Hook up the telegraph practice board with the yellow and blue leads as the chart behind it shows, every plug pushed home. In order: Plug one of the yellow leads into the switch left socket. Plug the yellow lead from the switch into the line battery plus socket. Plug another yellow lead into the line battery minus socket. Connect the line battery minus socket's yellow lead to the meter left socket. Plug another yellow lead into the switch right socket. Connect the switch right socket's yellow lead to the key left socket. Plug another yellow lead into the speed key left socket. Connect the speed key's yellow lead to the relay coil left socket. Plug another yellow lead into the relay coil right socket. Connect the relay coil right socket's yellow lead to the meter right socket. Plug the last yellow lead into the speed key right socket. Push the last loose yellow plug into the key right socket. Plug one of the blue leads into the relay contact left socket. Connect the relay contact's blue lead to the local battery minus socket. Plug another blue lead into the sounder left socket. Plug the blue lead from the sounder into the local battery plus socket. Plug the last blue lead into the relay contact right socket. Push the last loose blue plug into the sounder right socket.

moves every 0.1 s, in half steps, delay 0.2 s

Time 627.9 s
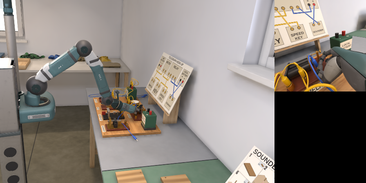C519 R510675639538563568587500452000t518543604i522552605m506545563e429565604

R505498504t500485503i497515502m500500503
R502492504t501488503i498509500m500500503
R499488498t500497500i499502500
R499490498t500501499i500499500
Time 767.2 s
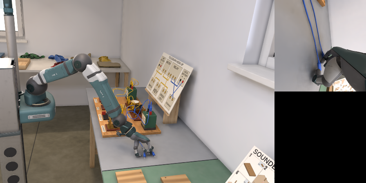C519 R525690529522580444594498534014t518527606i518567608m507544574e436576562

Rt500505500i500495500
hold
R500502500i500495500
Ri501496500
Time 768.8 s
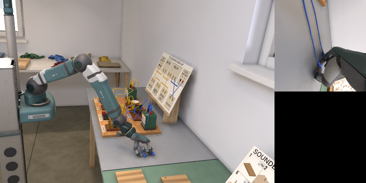C519 R525690529522580444594498534002t517534606i519558607m507544568e436577562

Ri500499500m500501498
Rt500499500m500501500
Rm500500502
Ri500499500m500500501
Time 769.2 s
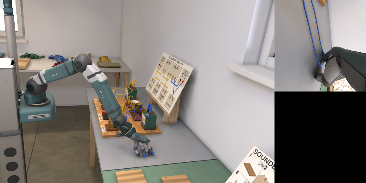C519 R525690529522580444594498534002t518534605i518558607m507544565e436577562

R500498500t500501500i500501500m500500499
Rt500499500i500503500
Ri500502500
hold
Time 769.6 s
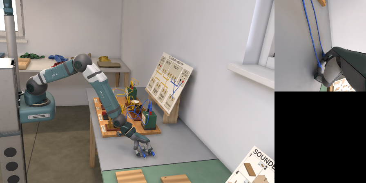C519 R525690529522580444594498534003t517534606i518559607m507544565e436576562

Ri499501500m500499503
Rm500499506
Rt500504501i500496501m499499509
hold
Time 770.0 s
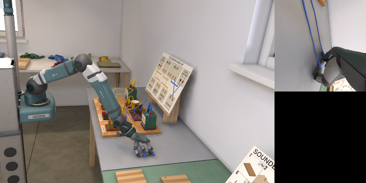C519 R525690529522580444594498534005t517532606i518561607m507544566e436576562

Ri500495500
Rt501501499i501497498m500501501
Rt502507495i502492495m500501498
Rt502513492i503488492m500500497
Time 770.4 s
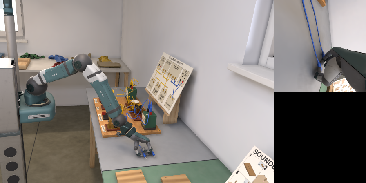C519 R525689529522580444594498534001t517535607i518558609m506543574e436576562

Rt501515492i502487492m500500497
Rt501515492i500486492m500500497
Rm500500497
Rt504514492m500500497
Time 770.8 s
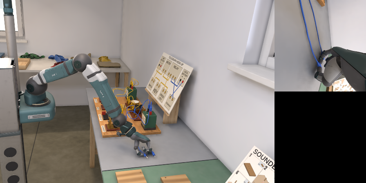C519 R525689529523580444594497534000t517536605i523557607m506543571e436576562

Ri501485491m500500497
R499500498t505516490i502484489m500500497
R501496497t504516491i502485490m500500497
R501492497t503512494i503488493m500500497
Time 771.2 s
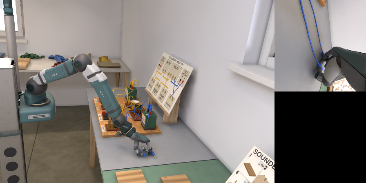C519 R525690529522580444594498534000t516535606i519558608m506544567e436576562

R500482500t501508496i502492496
R498474501i499492495m500501498
R500466500
R500464500m500501499
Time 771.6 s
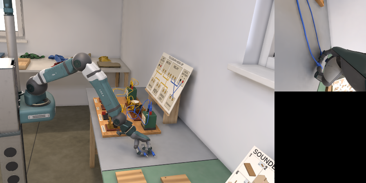C519 R525687529522580444594498534000t518536606i522557608m506544563e435575563

R500466500
R500472500
hold
R500496500
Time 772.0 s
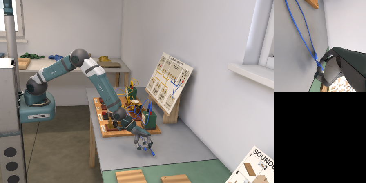C519 R525679529522580444594498534001t518535606i519557608m506545562e432570564

hold
hold
R500512500
R500526500
R500536500
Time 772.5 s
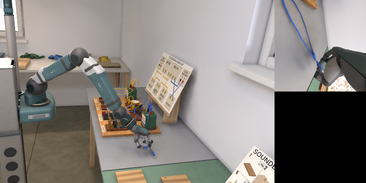C519 R525678529522580444594498534001t518535606i519557608m506545562e431569564

R500538500
R500534500
R500526500
R500516500
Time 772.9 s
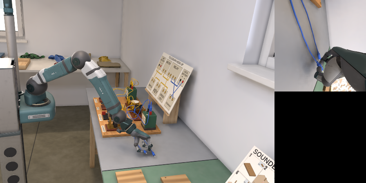C519 R525685529522580444594498534001t518535606i519557608m506545562e434573563

R500508500
R500504500
hold
hold
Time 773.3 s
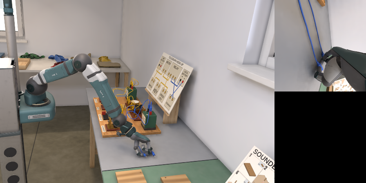C519 R525689529522580444594498534001t518535606i519557608m506545562e436576562

Rt501504498i500496498
Rt500501500i500499500
Rt500498500i500502500
Rt500496500i500503500
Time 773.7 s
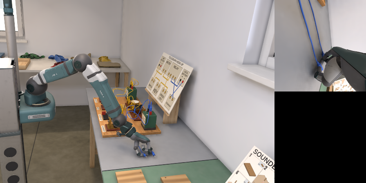C519 R525689529522580444594498534001t518535606i519557608m506545562e436576562

Rt500497500
hold
R500500500t500501500i500501500
hold
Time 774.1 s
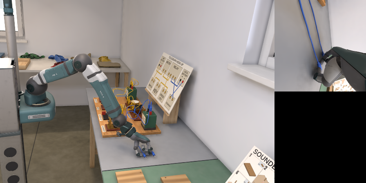C519 R525689529522580444594498534006t518532606i519560608m506545562e436576562

hold
hold
hold
hold
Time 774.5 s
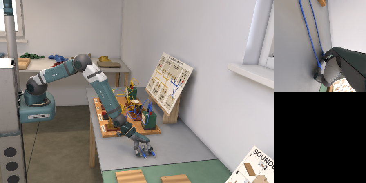C519 R525690529522580444594498534005t518533606i519561608m506545562e436576562

hold
hold
Rt500505500i500495500m500499512
hold
Ri500495499
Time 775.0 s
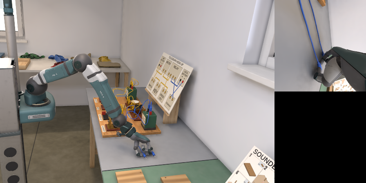C519 R525690529522580444594498534005t518533606i519561608m506545563e436576562

Rt500503497i500495496m500500502
Rt501509494i501490493m500500497
R500500500t501508495i501492495
Rt501506497i501494497m500500497
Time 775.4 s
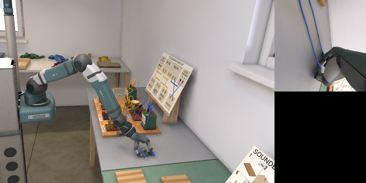C519 R525690529522580444594498534001t517535606i518558608m506543573e436576562

Rm500500497
Rm500500497
Rm500500497
hold
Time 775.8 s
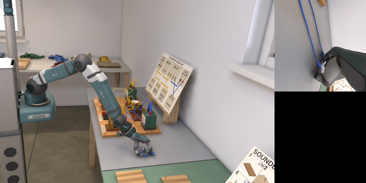C519 R525689529522580444594498534001t518535606i518558608m506544568e436576562

R500498500t501508496i502493496m500500497
R500494500m500500497
R500486500t501509496i502492496m500500497
R500478500m500501498
R500470500
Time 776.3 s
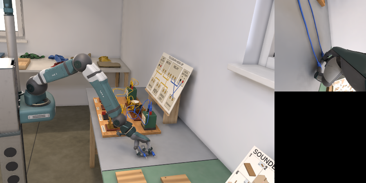C519 R525689529522580444594498534001t518535606i520558608m506544565e436576562

R500464500m500501499
R498464501
R500468500
R500480500
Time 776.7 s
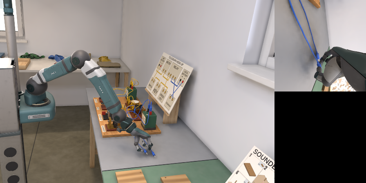C519 R525682529522580444594498534001t518535606i520558608m506545563e433572563

hold
hold
hold
R486490512500498500500
R470482525
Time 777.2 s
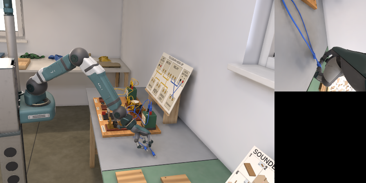C519 R525678529522580444594498534001t518535606i520558608m506545563e431569564

R454470541504500498500
R443464554509502495500
R437460564519508492500t501510495i500491495
R435458569526514490500t502511494i501489494
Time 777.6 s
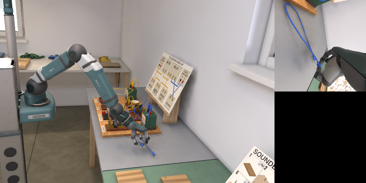C519 R519675534523580445594497535001t518535606i520558608m506545563e427563566

R439460572533518489500t502513492i501487492
R443464572536520487500t502515491i501485491
R450466571539520488500t503516490i500484489
R457468571541520487500t503518489i500482488
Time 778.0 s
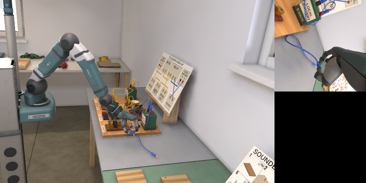C519 R506666549526587458596484525000t518536606i522557608m506545563e416551573

R465474569541520487500
R469478569542518489500t503519488
R477482570544518489500
R483484569544518489500
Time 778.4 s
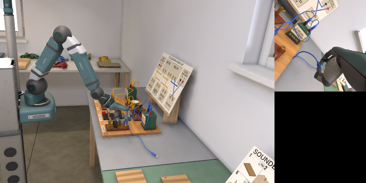C519 R496659565530593481595470503001t518535606i519558609m506545563e405544579

R489488568545516491500
R494492569545516491500
R499496569546516493500
R504500571549514494500
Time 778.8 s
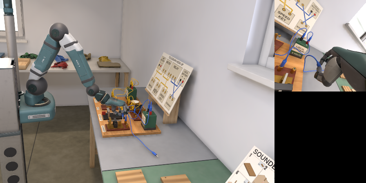C519 R492656581537593508592466479001t518535606i519558609m506545563e401542583

R512504573547512495500
R520510574547512495500
R527516574546510497500
R534520575546510500500
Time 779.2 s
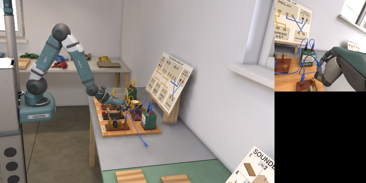C519 R493655597543583535586473458001t518535606i519558609m506545563e403543586

R544528576544508501500
R549534578538506500500
R552534570528502501500
R548532558516498500500
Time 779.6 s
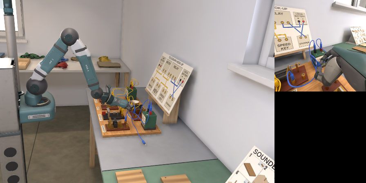C519 R501659614547567557583489445001t518535606i519558609m506545563e414549592

R536526542506496499500
R524518528t502520488i503481487
R515510515500498500500t502518489i503482488
R509506509t502514492i502486491m500500499
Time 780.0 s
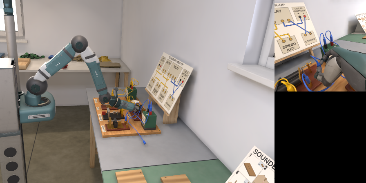C519 R511666627547558567583497444001t518535606i519558609m506545563e425559598

Rt502510495i502490494
R501502502
Rt501510495
Rm500500501
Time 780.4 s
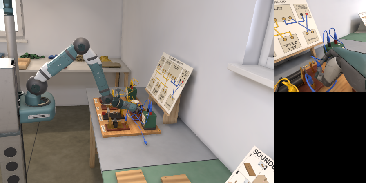C519 R513667630546558567583498445001t517535606i519558609m506545562e426561600

hold
hold
hold
hold
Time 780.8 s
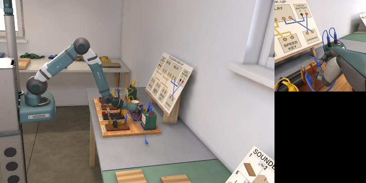C519 R513667630546558567584498445001t517535606i520558609m506545562e427561600

R500504500512506500500
R497510499520510503500
R497512499514506501500
R500508500
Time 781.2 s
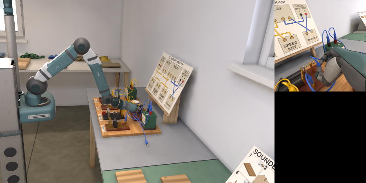C519 R513668630547556568583500444001t517535606i520558609m506545563e427562600

R500506500
R500506500500500500500
R499508498
R499506498
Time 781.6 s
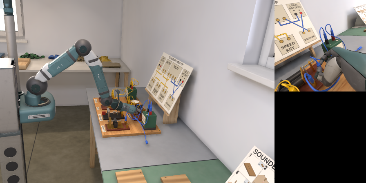C519 R513670630549552570581504441001t517535606i520558609m506545563e429563600

R500504500
hold
R500502500
hold
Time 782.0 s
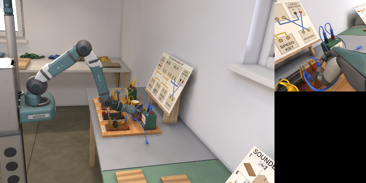C519 R513671630549552570581504441001t517535606i520558609m506545563e429564600

hold
R500502500
R500504500
R500504500
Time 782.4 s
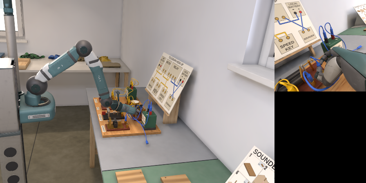C519 R513671630549552570581504441001t517535606i520558609m506545563e429564600

R500506500t501510495i500489494
Rt502512493i501487492
R500506500t502514492i502486491
R500506500t502516491i503484490
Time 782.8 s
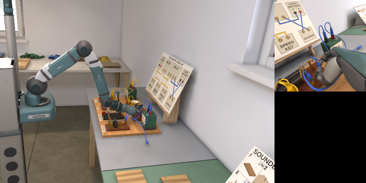C519 R513672630549552570581504441001t517535606i519558609m506545563e430565600

Rt502518489i504482488
R500502500t503520488i504481486
R500502500
hold
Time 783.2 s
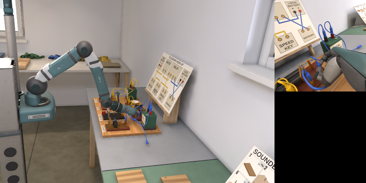C519 R513673629549552570581504441001t518535606i519558609m506545563e430566600

hold
R500504500t503523485i505478484
R501508502t503525483i505477482
R499512503
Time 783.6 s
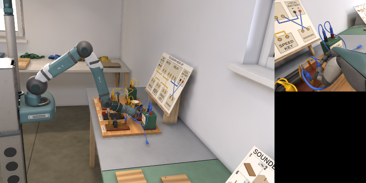C519 R513673629549552570581504441001t518535607i518558609m506545563e430566600

R498514501i505476481
R499518503
R499520503
R499518503
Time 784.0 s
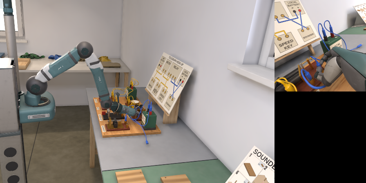C519 R513674629549552570581503441001t518535607i519558609m506545563e431567601

R499520503
hold
R499520503
hold
